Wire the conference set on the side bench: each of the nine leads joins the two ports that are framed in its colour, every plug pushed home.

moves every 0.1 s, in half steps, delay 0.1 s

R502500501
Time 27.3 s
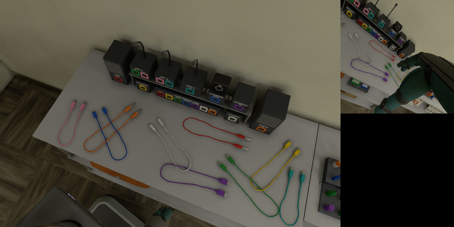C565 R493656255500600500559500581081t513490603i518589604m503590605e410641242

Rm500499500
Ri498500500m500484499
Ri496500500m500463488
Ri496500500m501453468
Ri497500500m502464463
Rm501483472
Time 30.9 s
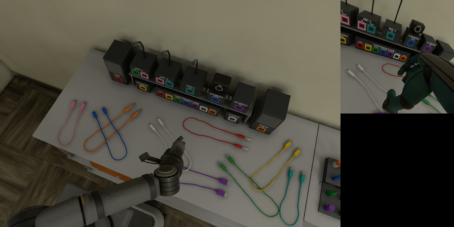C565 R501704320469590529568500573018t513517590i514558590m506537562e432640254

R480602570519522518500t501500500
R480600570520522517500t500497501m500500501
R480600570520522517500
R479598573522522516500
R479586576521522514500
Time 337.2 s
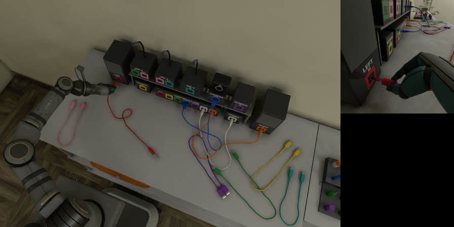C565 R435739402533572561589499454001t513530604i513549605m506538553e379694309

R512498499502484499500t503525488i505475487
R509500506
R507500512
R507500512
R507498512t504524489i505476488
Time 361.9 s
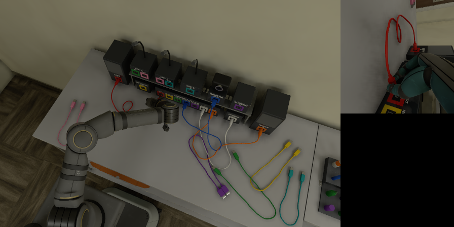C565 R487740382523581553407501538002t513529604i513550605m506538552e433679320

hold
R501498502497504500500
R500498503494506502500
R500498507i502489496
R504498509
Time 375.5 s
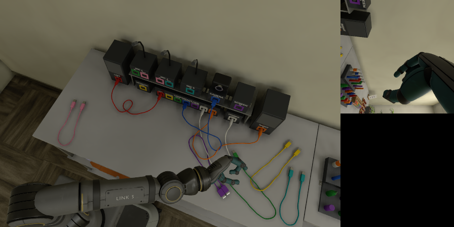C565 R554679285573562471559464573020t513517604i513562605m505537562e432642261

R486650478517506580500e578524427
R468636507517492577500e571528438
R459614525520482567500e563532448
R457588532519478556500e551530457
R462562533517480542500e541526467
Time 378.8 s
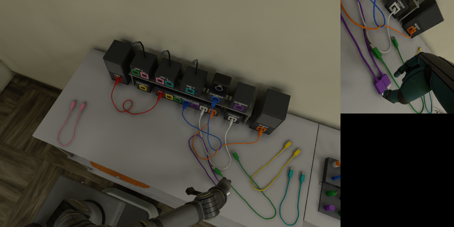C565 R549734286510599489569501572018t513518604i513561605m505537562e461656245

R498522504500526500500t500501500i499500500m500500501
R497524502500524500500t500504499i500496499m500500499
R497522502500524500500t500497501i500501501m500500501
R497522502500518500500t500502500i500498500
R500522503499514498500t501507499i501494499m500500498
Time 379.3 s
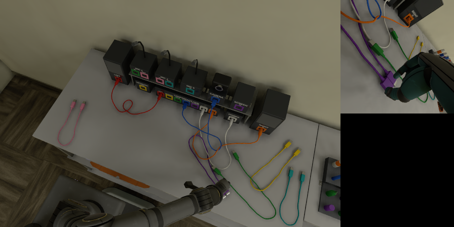C565 R548740287508599488582501558013t513522604i513558605m505536562e461654253

R500518500t500498500i499500500m500500501
R500514500i500502500m500500501
hold
Ri500503501
R498506501t500499500
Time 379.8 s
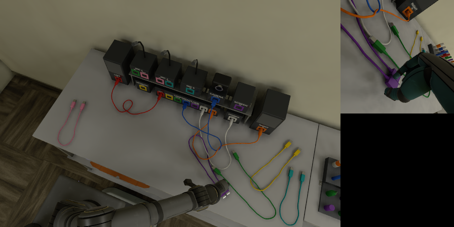C565 R548742287508599487584500554014t513521604i513557604m505536562e461654255

R497508500
R493510498
R492512496i500499500
R491512494i500498500
R488514494i500498500
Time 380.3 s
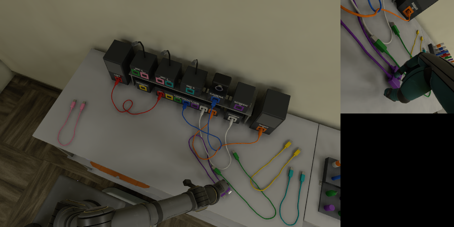C565 R548743286509599487584499554015t513520604i513560605m505536562e461654255

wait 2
Ri501496500
Ri501495500
Ri501494500
Ri501493500
hold
Rt500497500i501496499
R496506495
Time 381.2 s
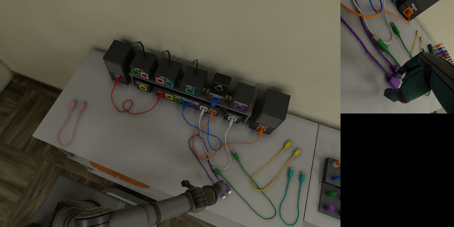C565 R547743286510599488584498554017t513520604i512561606m505536562e460653254

R498496497i502496499
R500474500
R505454506
R510448510i499501500
R510458510i499503500
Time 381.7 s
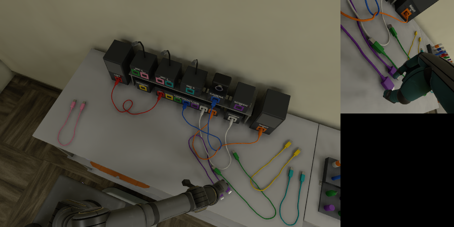C565 R547737286508599487584500554017t512517604i514558605m505536562e458652254

R508474507
hold
Ri500501500
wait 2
R500512500500504500500t500501500
R500524500500508500500t500505499i500496499m500500499
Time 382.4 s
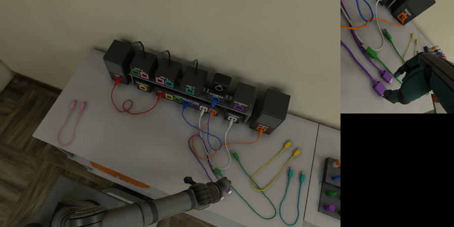C565 R548734287508599487584500554019t512517604i513561605m505536562e457652255

R500540500500512500500t500502500i500499500m500501500
R500546500500514500500t500503500i500498500m500501500
R500544500t501507499i501494499m500500498
R500536500500506500500t500500501i500500501m500499500
R498524501t500504499i500496499m500500499
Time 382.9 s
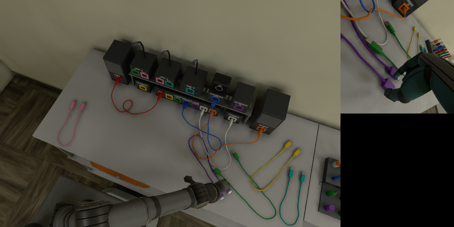C565 R548742287507599487588500547011t513523604i513557604m505537561e460653259

R500514503t499496501i499503501m500500501
Rt500497500
hold
Rm500500501
hold
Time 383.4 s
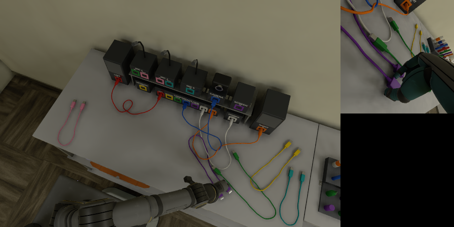C565 R548745287507599487589500546015t513520604i513558605m505536562e461654260

hold
Rt500504500i500496500
Rt500505500i500495500
Ri500495500
Rt500504500i500494500
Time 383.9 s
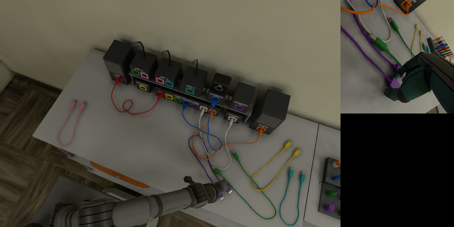C565 R548745287507599487589500546010t513523604i513556606m505536562e461654260

Rt500504500i501494500
Rt500501500i501497499
Rt500506498i501492497m500500499
Rt501511496i502488495m500500497
Rt501513496i502487496
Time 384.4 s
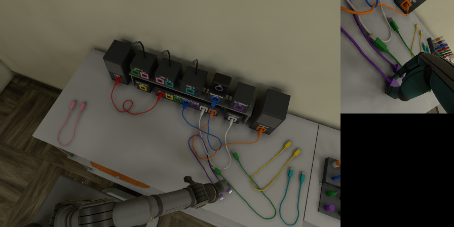C565 R548745287507599487589500546008t513524604i513552605m505537561e461654260

Rt501514496m500500497
R500500500m500500497
hold
Rm500500497
hold
R500498500t502517495i503484494m500500497
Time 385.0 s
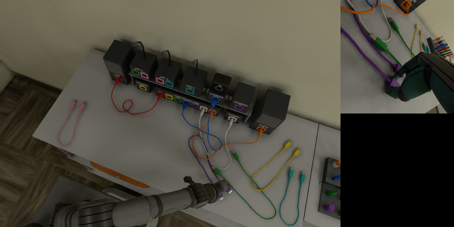C565 R548745287507599487589500546007t513525604i513552605m505537556e461654260

R497492500500502500500t502518494i503483493
R493482498500504500500i502482493m500500498
R489468496500506500500m500501498
R483460498500510500500
R474458499500516500500
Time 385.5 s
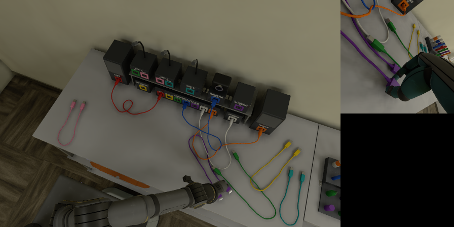C565 R546740286506599487590500543007t513525604i513552605m506538553e457651260

R466462505498522501500
R462470509498526501500
R460478513498530501500
R458482514500530500500
R456484515500530500500
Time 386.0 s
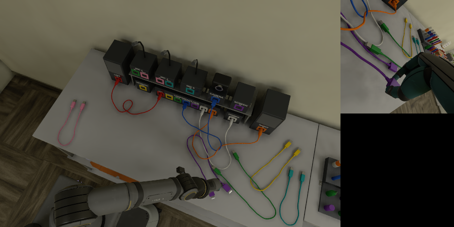C565 R537734288503599485597501524007t513525604i513552605m506538553e447646268

R456484515500530500500
R456484515500532500500
R456484515500532500500
R455486516500532500500
R454490519498532501500
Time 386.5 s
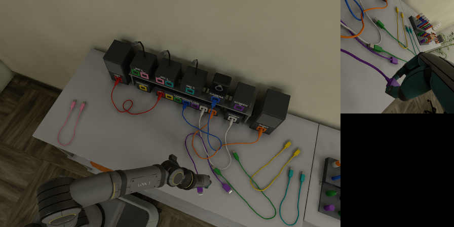C565 R527730291500599485600500501007t513525604i513552605m506538553e438643270

R455492521498534501500
R454494522500534500500
R454496522500534500500
R452496523500534500500
R452498523498534501500
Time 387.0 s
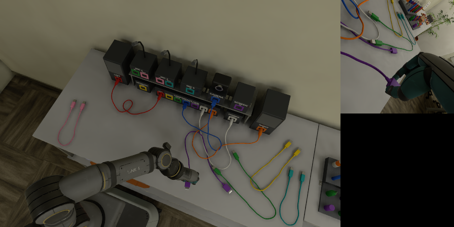C565 R517729295496599486597500475007t513525604i513552605m506538553e435643270

R451500524498534501500
R451500524500534500500
R453500525500534500500
R453500525500534500500
R453502525498534501500
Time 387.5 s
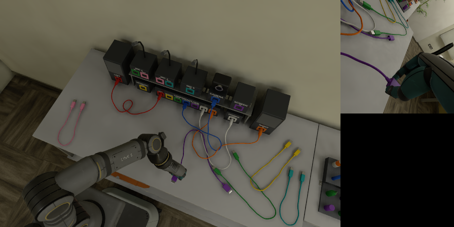C565 R505729301493599487587500450007t513525604i513552605m506538553e434643273

R453502525500534503500
R459504528501530502500
R461506529500528500500
R463510530500528500500
R464510529498528501500
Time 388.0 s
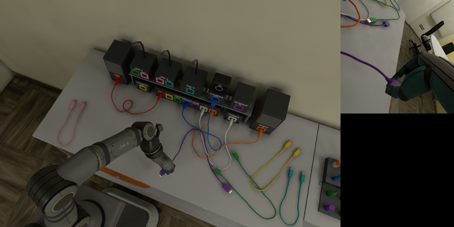C565 R496730307490599489572500431007t513525604i513552605m506538553e435644277

R465510531500526500500
R467510529500524500500
R465510531500524500500e515510521
R468512531501524502500
R468512531501526502500t503518494i503483494
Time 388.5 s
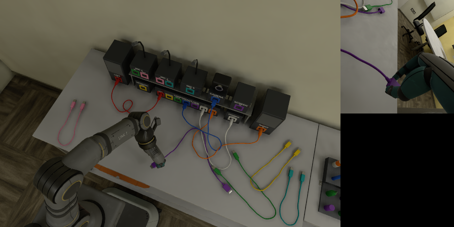C565 R487732314488599491557500418007t513525604i513552605m506538553e438646282

R468512531500524500500
R467512529498524501500
R467512529500524500500
R467518532501526502500
R470524527500522500500
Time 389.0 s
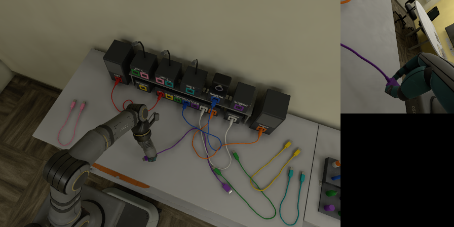C565 R480736321486599494540500408007t514525604i513552605m506538553e440649288

R480528517500514500500
R492530506
R498530501501502502500
R501528502
R503522500
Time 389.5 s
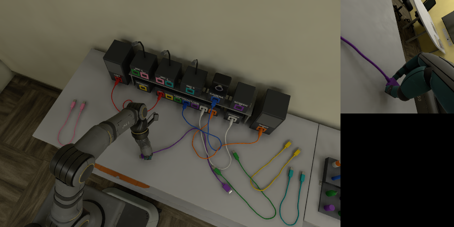C565 R477742323485599495534500406007t514525604i513552605m506538553e441652292

R502516499t501511497i502489497
Rt500502500i500498500
Rt500499500i500501500
Rt500498500i500501500
Ri500502499
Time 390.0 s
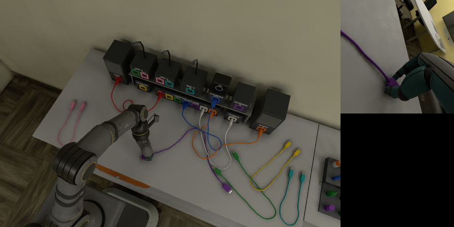C565 R477744323485599495534500406010t514523605i513554606m506538553e442652293

R501500502t500498500i500502500
Rt500494500i500507500m500499502
Ri500506500m500500505
Rt499496500m500500506
Rm500500505
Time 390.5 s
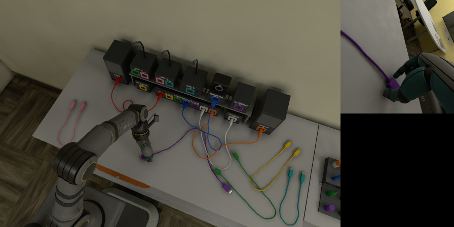C565 R477744323485599495534500406018t513518605i513561605m506537557e442653293

Rm500500504
Rm500499504
hold
hold
hold
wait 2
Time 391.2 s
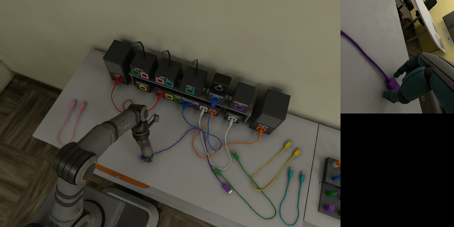C565 R477744323485599495534500406019t513517605i513561605m506536562e442653293

R500498500
R500486500
R500472500
R502454499
R502444499
R502444499
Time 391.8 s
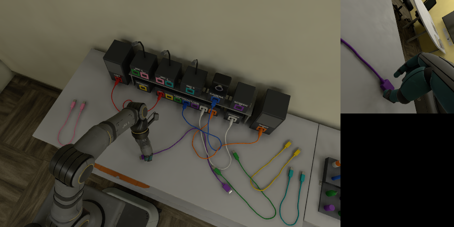C565 R477737323485599495534501406019t513517605i513561605m506536562e440650290

R500452500
R500468500
hold
hold
hold
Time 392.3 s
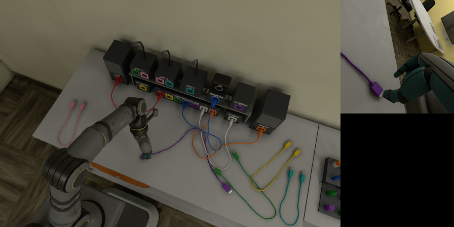C565 R477731323485599495534500406019t513517605i513561605m506536562e439649288

hold
hold
R503500500
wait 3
R502502499500492497500
R502502499502480493500
R503502498504462489500
R504500499508448487500
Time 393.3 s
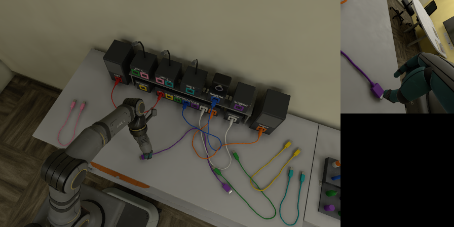C565 R478731323489599495544500410019t513517605i513561605m506536562e437648286

R506500498511436484500
R508502497515430484500
R508502494516428485500
R508502494518428487500
R508502494519428488500
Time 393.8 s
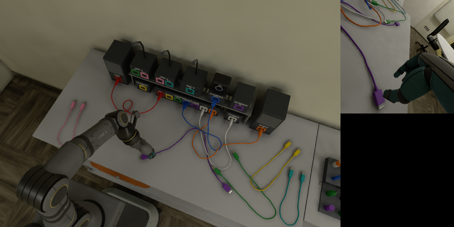C565 R480732322501600504583501445019t513517605i513561605m506536562e428642273

R510502493520428490500
R511502494522428493500
R511502494524428495500
R512502496523428498500
R512502499520436500500
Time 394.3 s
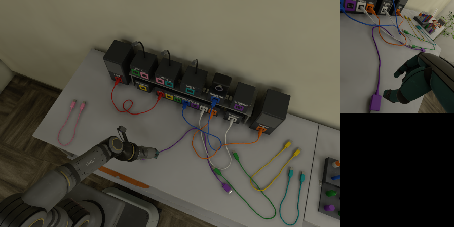C565 R482732321500598521600501498019t513517605i513561605m506536562e419641257

R514500502515448504500
R512500503514456505500
R513500500514460505500
R510498497514460502500
R509500496512460503500
